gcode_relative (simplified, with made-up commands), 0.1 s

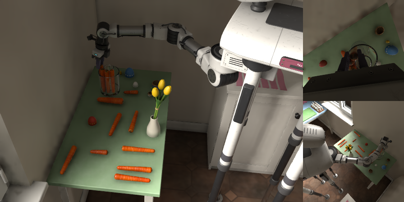R 908 -46 183, 18 3 -98, 6 -100 -1, 24. Base. Camera 60 1077 1161, 32 -68 -67, -89 -45 3

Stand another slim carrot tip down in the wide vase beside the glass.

G91 G1 X0.1 Y0.0 Z-3.1 A0.0 B0.0 C0.0 S19.0
